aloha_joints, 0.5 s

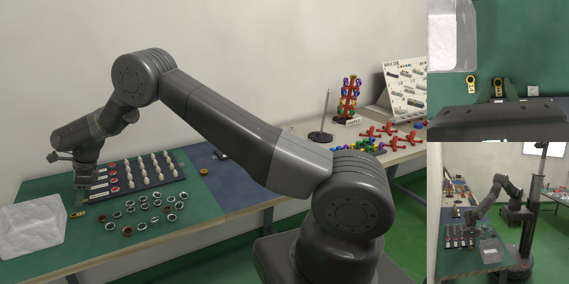R joints -51 73 42 20 53 120, 537 578 816, -6 35 -93, 99 17 0, 28. Torso joints 485. Base. Camera -218 316 1358, 86 -22 -47, -27 -96 -3
[-0.883, 1.271, 0.725, 0.344, 0.925, 2.103, 0.25, 0.485, 0.000, 0.000, 0.000]

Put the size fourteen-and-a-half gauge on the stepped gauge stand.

[-0.884, 1.268, 0.720, 0.341, 0.932, 2.108, 0.00, 0.485, 0.000, 0.000, 0.000]
